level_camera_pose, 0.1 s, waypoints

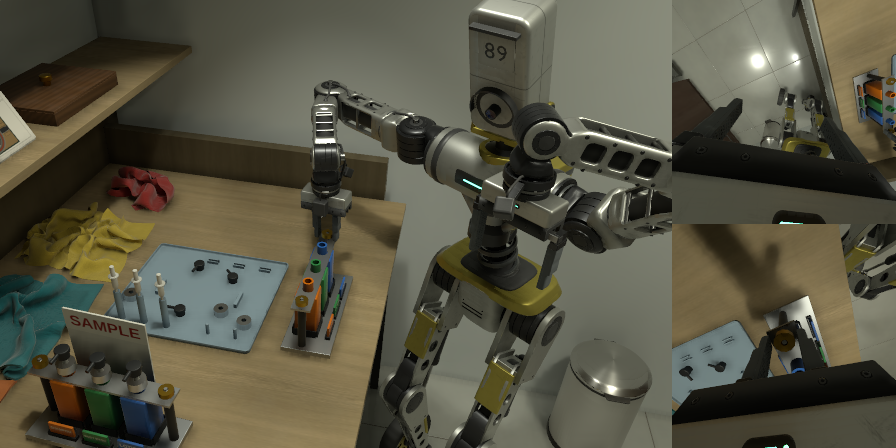R 7 830 1215, 4 100 2, 93 -3 -38, 36. L 276 533 724, 0 100 0, -67 0 74, 110. Base. Camera 977, 2 55 83, 100 -4 0
R502708554504600502593497462036 L569633431500600500433500574110 B500500500

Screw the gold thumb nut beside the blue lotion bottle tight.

R502708554504600502568499426021
